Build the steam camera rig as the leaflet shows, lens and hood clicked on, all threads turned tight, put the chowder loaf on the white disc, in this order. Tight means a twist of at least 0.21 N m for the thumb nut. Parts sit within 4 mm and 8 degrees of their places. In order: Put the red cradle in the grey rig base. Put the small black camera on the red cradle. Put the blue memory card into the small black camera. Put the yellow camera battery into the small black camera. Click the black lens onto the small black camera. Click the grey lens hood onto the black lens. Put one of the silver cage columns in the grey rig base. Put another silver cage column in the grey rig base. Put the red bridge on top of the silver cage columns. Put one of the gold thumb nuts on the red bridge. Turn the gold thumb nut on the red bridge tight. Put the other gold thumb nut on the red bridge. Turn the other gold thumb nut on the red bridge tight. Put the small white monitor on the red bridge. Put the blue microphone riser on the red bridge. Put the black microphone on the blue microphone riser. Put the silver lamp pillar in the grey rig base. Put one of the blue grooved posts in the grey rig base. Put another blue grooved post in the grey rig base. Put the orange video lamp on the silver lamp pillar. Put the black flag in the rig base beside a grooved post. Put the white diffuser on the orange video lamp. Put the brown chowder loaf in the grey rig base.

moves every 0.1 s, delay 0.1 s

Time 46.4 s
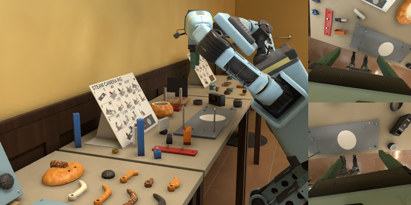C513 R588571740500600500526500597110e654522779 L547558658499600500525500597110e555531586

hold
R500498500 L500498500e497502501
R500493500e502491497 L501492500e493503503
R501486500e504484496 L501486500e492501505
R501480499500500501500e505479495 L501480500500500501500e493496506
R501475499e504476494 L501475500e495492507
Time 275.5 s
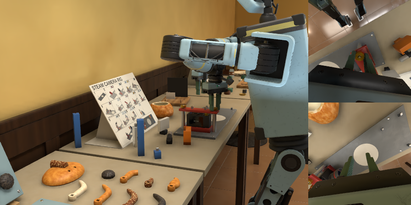C513 R562605727500600500568500573038e624536771 L569608656499600500412499452025e520533600

hold
hold
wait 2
R500495500 L500495500
R499489498500499500500 L499489500
R494484492500494500500 L498482499
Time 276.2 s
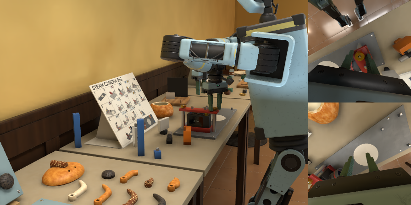C513 R562603727500600500568500573038e624535771 L569607656499600500412499452037e520532600

R487484483500487500500 L496479495e499484490
R477490471500479500500 L489486485500498500500e495487478
R469498461500472500500 L480495473500495500500e492495464
R465503455500468500500 L472501462500493499500e490500448
R463502454500466500500 L466503456500493500500e493501437
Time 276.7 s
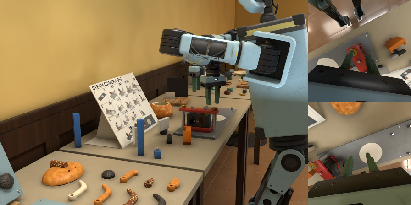C513 R551598713500600500537500593038e605533762 L562600647499600500415499447037e517527584

R464503454500466500500 L465504453500493500500e498503432
R465503454500466501500 L465504452500492500500e505503430
R465504454500466501500 L464504452500492500500
R464503454500467501500 L464503453499492500500
R464504454500467500500 L465504453499492500500
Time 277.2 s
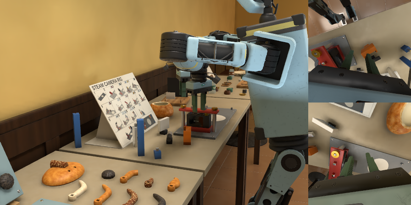C513 R531600688500600500474500596038e581535741 L543602621500600501424500436037e522530546

R464504455500466500500e468505451 L466504455500493500500
R465507456500467501500e473506449 L471503461500494500500
R468511459500470501500e478511450 L477503469499495500500
R476519471500478501500e486514462 L484501480499496501500
R486528485500488501500 L490502488
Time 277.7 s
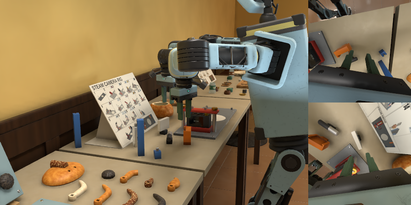C513 R513604663501600500424501565038e568541714 L528604599501600500432501427037e534534523

R493523495500495501500 L495500495
R498515499
R500508501 L500500500500499500500
hold
L500500500500500500500
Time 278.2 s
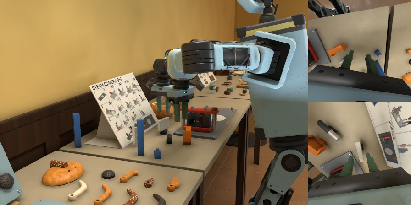C513 R510613661500600500419500559038e567545711 L526604597500600500433500426037e535534522

R500500500
hold
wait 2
R500505500
R499510500
R499517499
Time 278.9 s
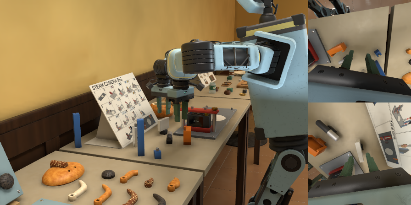C513 R510615661500600500419500559038e567545711 L526604597500600500433500426037e535534522

R499521499501500500500
R499523500
R499521500
R500517500
R500512500
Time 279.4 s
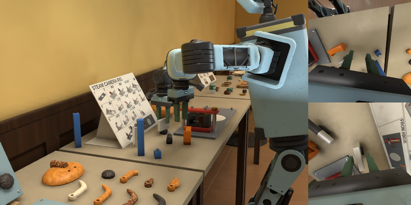C513 R510627661500600501419500559038e567553708 L526604597500600500433500426037e535534522

R500507500
hold
hold
R500500500500500500463
hold
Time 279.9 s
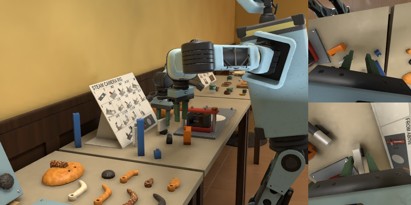C513 R510628661500600501419500559035e567554708 L526604597500600500433500426037e535534522

hold
hold
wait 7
R499500501
hold
R500500500
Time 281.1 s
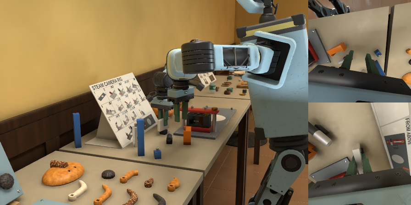C513 R509628661500600501419499559016e567554708 L526604597500600500433500426037e535534522

hold
R500499500
R500494500e499493501
R500488500e499489502
R500477500
R501467501
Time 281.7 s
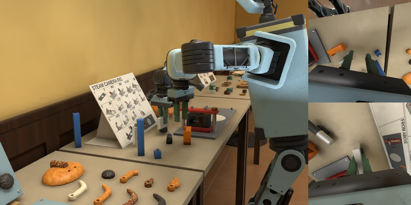C513 R509623661500600501419499559016e567550709 L526604597500600500433500426037e535534522

R500455501
R501448501
R504444501500495500500e502468507
R508448502500489499500e503469508
R513459503500480499500e505476512
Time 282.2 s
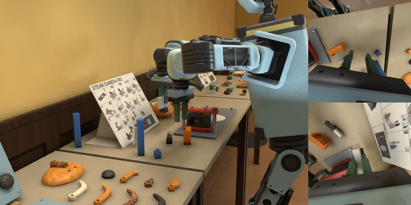C513 R511598662500600501416499555016e567538712 L526604597500600500433500426037e535534522

R519474504500472500500e506486517
R521485504500468500500e508492519
R523494504500467500500e507497518
R523499503500467500500e507500517
R522500504500467500500e507501517
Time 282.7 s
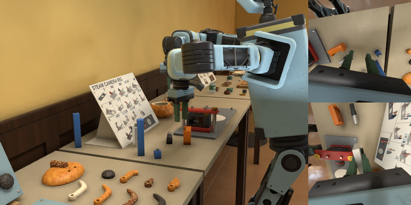C513 R523588664500600501400500496016e571531723 L526604597500600500433500426037e535534522

R522500504500466500500e508501516
R522501504500466500500e508501515
R522500504500467500500e508500514
R523501504500467499500e507502514
R523500504500467500500e507502514
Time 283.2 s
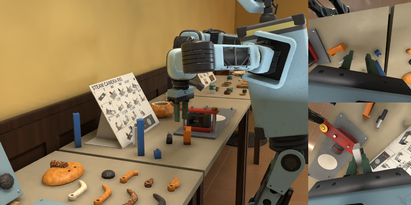C513 R534588666500600500418500442016e575531730 L526604597500600500433500426037e535534522

R522500504500467500500e507502513
R519501503500470500500e507503511
R516504503500476500500e506504509
R510508501500486500500e503505505
R504511501500494500500e501506502
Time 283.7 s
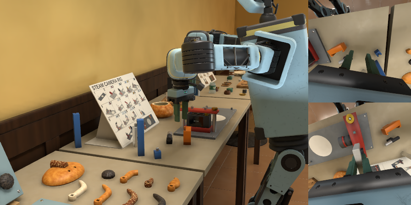C513 R544589667499600499459499409016e578533736 L526604597500600500433500426037e535534522

R500507500e500503501
R500502500
hold
hold
hold
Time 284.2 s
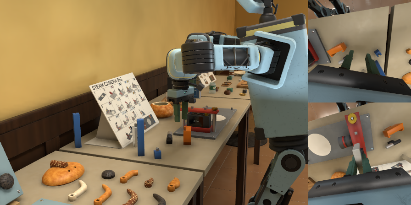C513 R544592667499600499462499408016e578534737 L526604597500600500433500426037e535534522

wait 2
R499503499
R498506498501500499500
R499508498
R499508499
R500507500
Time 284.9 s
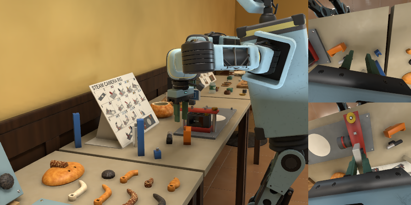C513 R544595667501600500462501408016e577536736 L526604597500600500433500426037e535534522

R500507501
R500507500
R499507500
R499506500
R500504500
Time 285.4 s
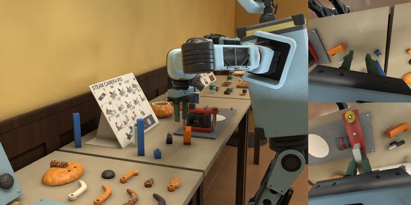C513 R544599667501600500462501408016e577538736 L526604597500600500433500426037e535534522

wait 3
R499501501
R499502501
R499503501
hold
R499504500
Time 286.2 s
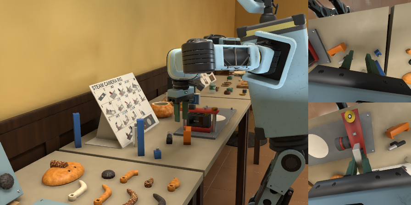C513 R544599667500600500462501408016e577538736 L526604597500600500433500426037e535534522

hold
hold
R500502500
R500500500500500500512
hold
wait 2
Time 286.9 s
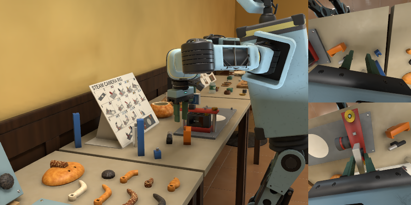C513 R544599667500600501462501408028e577538735 L526604597500600500433500426037e535534522

hold
hold
R500496500 L499501500500496500511
R500490500 L498501499500491501500
R500482500 L496502498501483501500
R500476501 L495503497501476502500e503499496
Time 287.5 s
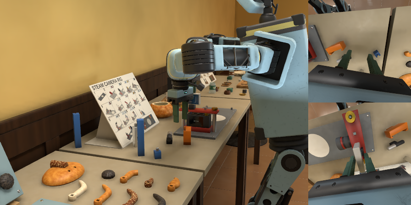C513 R544596667500600501462501408028e577537736 L525604597499600500440500420048e535534522

R501474504 L494503497501471502500
R504478510 L493503497501468502500
R509489522 L493504497501467502500
R513497532e522497528 L493503497501467503500
R517502542e530500535 L493503497502467503500
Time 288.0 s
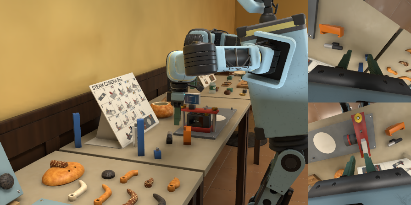C513 R547586676500600500462500408028e584532743 L521606595494600501500501400048e536536520

R520504548e537503538 L493503496502467503500
R521505550e541505538 L493504496501467502500
R521504550e544505535 L492503496502467503500
R520505549e545505530 L493504496503467503500
R519504545e544504525 L493503496504467503500
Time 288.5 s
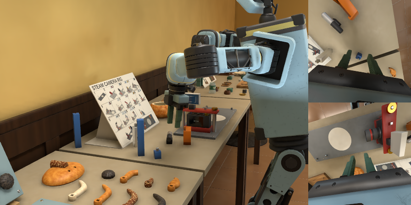C513 R558588703500600500462500408028e606534763 L517608593488599500559507420048e537537519

R516504538e538504519 L493503496504467502500
R512503530 L492504496504467502500
R508501520500500500500 L492503496505467503500
R504501512 L493504496505468503500e502501497
R502500506 L493504496505468503500e501500499
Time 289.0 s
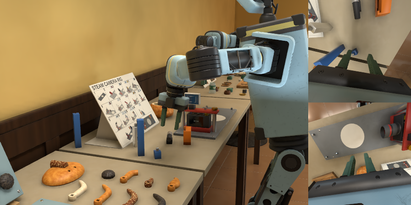C513 R565590717501600499462500407028e621536770 L513610591483599500594516470048e539538517

L492503496505467503500e501501499
L493503496505467503500
L493504496506467503500
L493503496507468503500
L493503496507468503500
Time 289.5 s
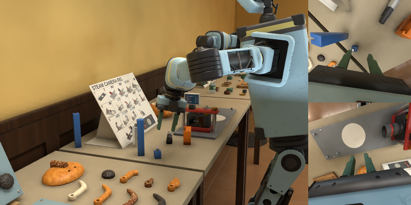C513 R565590718501600499462500408028e621536770 L509612588478597498592522532048e539540516

L493504496507468503500
L492503496508468503500
L492503496509468503500e502500499
L493503497509468504500
L493503497509468504500
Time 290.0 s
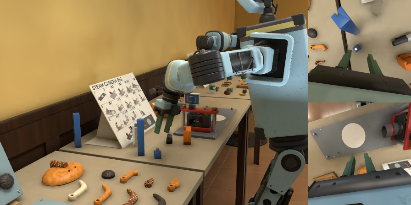C513 R565590718501600500462500408028e621536770 L506613586473596498560518578048e540541515

L494504496509468503500
L493503495509468503500
L493503496509469503500
L494505497508473503500
L495507497506478503500
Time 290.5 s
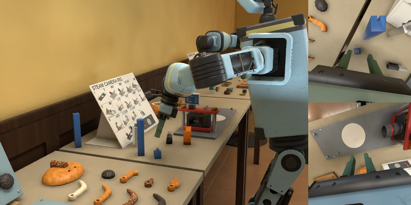C513 R565590718501600500462500408028e621536770 L502616584467594497500504600048e541544515

L497509498503486502500
L499510499
L500507500501499500500
hold
hold
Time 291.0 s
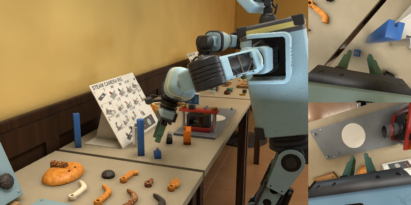C513 R565590718501600500462500408028e621536770 L501619583466594496487500599048e541545515

hold
hold
L500504499500499500500
L500508498500497500500
L500514497499495500500e495501505
L500518497500495500500
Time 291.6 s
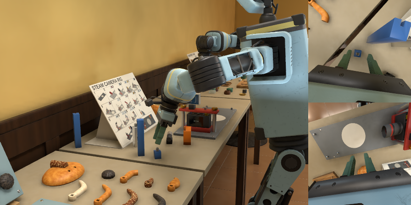C513 R565590718501600500462500408028e621536770 L501623583466594494482500598048e540546516

L500519498500496500500
L500519498
L500518500
L500518500
L500514500
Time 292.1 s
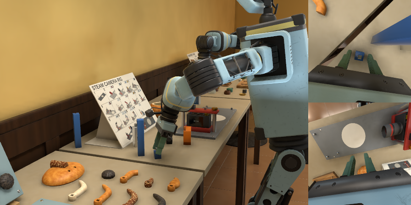C513 R565590718501600500462500408028e621536770 L501633582467594492479500598048e538549519

L501509500
L501505500
L500502500
hold
L500500500500500500460
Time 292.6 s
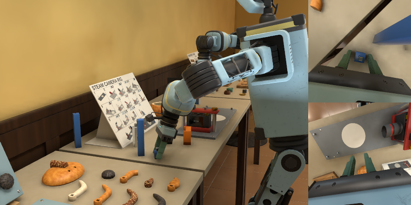C513 R565590718501600500462500408028e621536770 L501636582467594492479500598048e537550519

L500500500500500500460
L500500500500500500460
L500500500500500500472
hold
hold
L500495500
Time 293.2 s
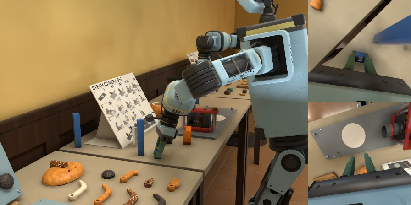C513 R565590718501600500462500408028e621536770 L501636582467594492479500598025e537550519

L500489500
L500480500
L501473502
L506470509500502500500e500489499
L513471518500504500500e495490504
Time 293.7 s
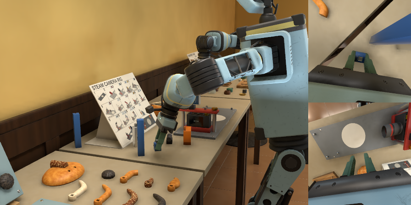C513 R565590718501600500462500408028e621536770 L501626583467594493479500598025e539548517

L521473528500506500500e489493512
L528475536500508500500e483494520
R500500500 L530474540500509500500
L531474541500510499500
L531474541500510499500
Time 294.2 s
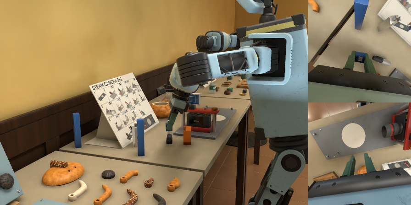C513 R565590718501600500462500408028e621536770 L516610603466594499495500600025e530543529

L531474541500509500500e477488543
L531474541500509500500e478485548
L531473541500509500500e481484550
L531474540500509499500e485485552
L531473541500509500500e489483554
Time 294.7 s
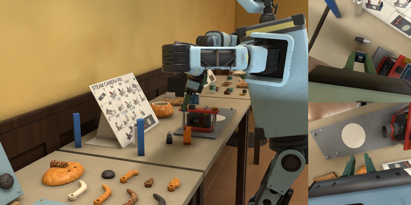C513 R565590718501600500462500408028e621536770 L533595626466594504513500599025e518535555

L531474541500510500500e493482555
L531474541500510500500e498481555
L531475541500509499500e502482553
L530477540500509500500e507483552
L528488536500508500500e508491546
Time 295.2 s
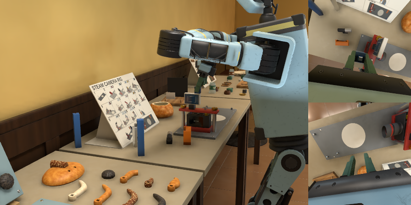C513 R565590718501600500462500408028e621536770 L550581649467594510530501595025e518525585

L524502531501507499500e508500539
L517521522501505499500e505511528
L510535513501503500500
L504536506501502500500
L501533501
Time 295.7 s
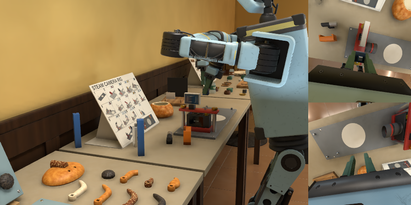C513 R565590718501600500462500408028e621536770 L558590659468594513538500593025e520529599

L500524500
L501514500
L501506499
L500502499
hold
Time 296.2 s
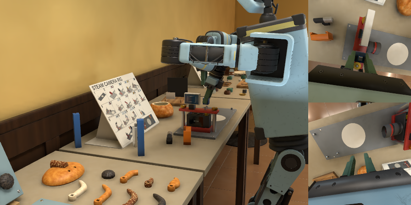C513 R565590718501600500462500408028e621536770 L558600659468594513538500592025e520536600

hold
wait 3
L500503501
L499506503499499500500
L499508502
L500508501
